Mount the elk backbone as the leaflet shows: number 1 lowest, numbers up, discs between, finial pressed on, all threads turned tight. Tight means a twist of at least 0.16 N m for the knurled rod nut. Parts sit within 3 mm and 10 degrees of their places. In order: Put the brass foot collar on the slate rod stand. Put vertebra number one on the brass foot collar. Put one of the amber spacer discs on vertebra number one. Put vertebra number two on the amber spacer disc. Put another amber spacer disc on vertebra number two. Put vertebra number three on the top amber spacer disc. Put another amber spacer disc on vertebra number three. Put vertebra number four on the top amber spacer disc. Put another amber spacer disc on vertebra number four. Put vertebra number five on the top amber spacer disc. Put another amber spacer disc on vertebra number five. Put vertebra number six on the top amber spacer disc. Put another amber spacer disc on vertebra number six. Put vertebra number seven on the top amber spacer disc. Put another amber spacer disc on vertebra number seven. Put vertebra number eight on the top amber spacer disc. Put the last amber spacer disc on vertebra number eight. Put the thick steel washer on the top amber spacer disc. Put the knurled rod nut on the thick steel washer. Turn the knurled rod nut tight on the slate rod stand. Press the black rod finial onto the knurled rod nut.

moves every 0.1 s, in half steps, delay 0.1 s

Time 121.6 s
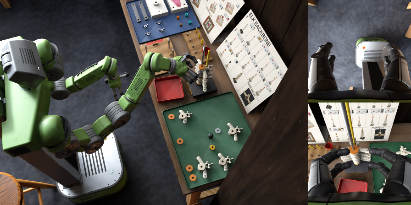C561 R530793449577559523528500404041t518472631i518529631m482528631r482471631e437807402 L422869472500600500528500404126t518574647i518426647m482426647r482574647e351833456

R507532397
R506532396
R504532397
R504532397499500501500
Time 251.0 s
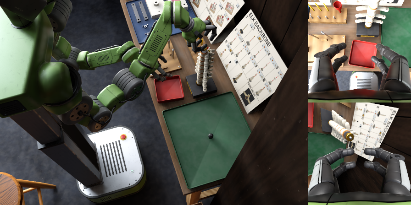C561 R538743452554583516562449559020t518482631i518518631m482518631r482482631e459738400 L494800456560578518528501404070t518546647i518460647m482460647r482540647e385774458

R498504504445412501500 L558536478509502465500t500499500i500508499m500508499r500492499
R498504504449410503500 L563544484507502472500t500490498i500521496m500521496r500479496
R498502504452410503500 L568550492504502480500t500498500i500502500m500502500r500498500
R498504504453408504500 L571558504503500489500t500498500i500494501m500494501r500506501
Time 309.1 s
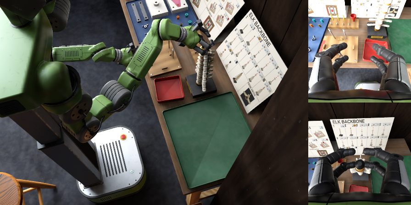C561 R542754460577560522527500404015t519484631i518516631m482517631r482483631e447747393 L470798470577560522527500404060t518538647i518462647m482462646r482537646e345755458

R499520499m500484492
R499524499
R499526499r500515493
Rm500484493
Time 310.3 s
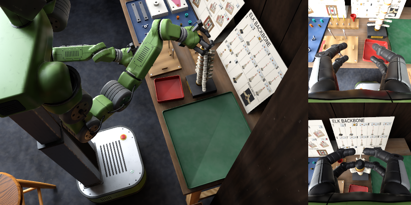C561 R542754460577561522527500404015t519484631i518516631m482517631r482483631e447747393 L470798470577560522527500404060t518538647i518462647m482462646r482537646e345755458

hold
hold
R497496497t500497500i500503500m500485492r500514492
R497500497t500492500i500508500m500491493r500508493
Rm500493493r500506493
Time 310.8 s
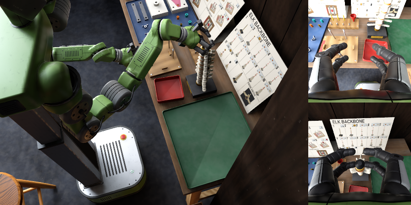C561 R542754460577560522527500404016t519484631i518516631m482517632r482483632e447747392 L470798470577560522527500404060t518538647i518462647m482462646r482537646e345755458

Rm500494493r500505493
R499498499m500495494r500504494
Rm500496495r500503495
Rm500498497r500502497
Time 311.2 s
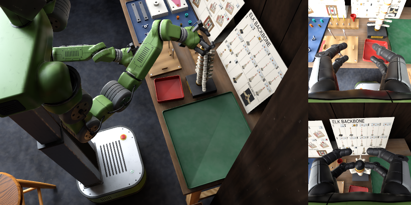C561 R542755460577560522527500404031t519476631i518523631m482517628r482482628e447747392 L470798470577560522527500404060t518538647i518462647m482462646r482537646e345755458

Rm500499498r500501498
Rm500500499r500501500
Rm500501500r500500501
Rr500499502
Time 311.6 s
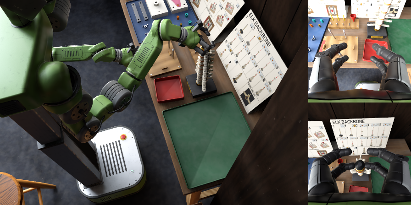C561 R542754460577560522527500404031t519476631i518524631m482519627r482481627e447747392 L470798470577560522527500404060t518538647i518462647m482462646r482537646e345755458

Rm500502501r500498502
Rm500502502r500497502
R497500497m500503502r500496502
R483490493m500503503
R469480490m500503502
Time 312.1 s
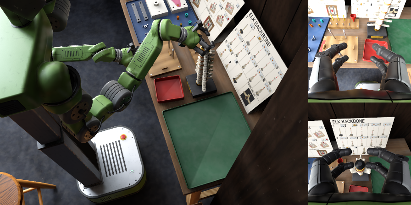C561 R541754460577560522527500404031t519476631i518524631m482522629r482478630e447747392 L470798470577560522527500404060t518538647i518462647m482462646r482537646e345755458

R461474484
R459472475t500499500i500502500m500502500r500498500
R473476455t500493500i500507500m500507500r500492500
R490484431t500489504i500513506m500512506r500487506
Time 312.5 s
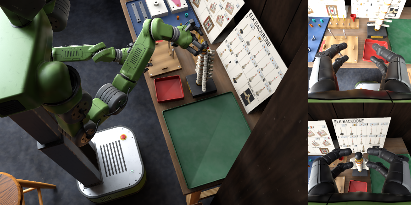C561 R533748454577560522527500404035t519475631i518525631m482525631r482475630e441747388 L470798470577560522527500404060t518538647i518462647m482462646r482537646e345755458

R502488412t500487508i500513508m500513508r500487508
R508490404
R511490401t500496504
R510492403
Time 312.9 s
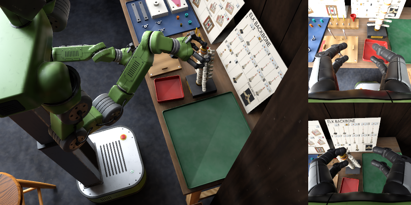C561 R534746437577560522528500404060t519462638i518538638m482538638r482462638e438749380 L470798470577560522527500404060t518538647i518462647m482462646r482537646e345755458

R508492410
R507492418
R505494437
R504496459
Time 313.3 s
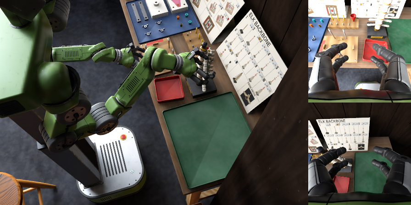C561 R536745418577560522528500404060t519462639i518538639m482538639r482462638e434751371 L470798470577560522527500404060t518538647i518462647m482462646r482537646e345755458

R503498479
hold
R499500499
hold
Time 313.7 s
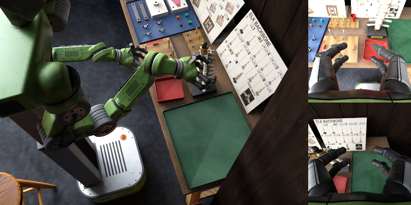C561 R536744414577560522527500404060t519462639i518538639m482538639r482462638e433751369 L470798470577560522527500404060t518538647i518462647m482462646r482537646e345755458

hold
hold
hold
hold
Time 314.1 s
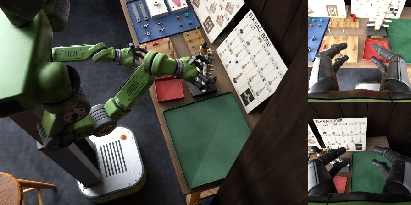C561 R536744414577560522527500404060t519462639i518538639m482538639r482462638e433751369 L470798470577560522527500404060t518538647i518462647m482462646r482537646e345755458

hold
hold
hold
hold
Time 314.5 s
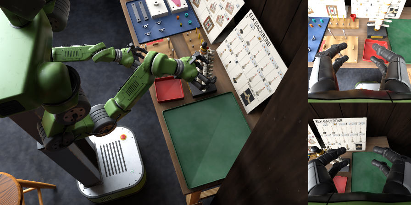C561 R536744414577560522527500404060t519462639i518538639m482538639r482462638e433751369 L470798470577560522527500404060t518538647i518462647m482462646r482537646e345755458

done
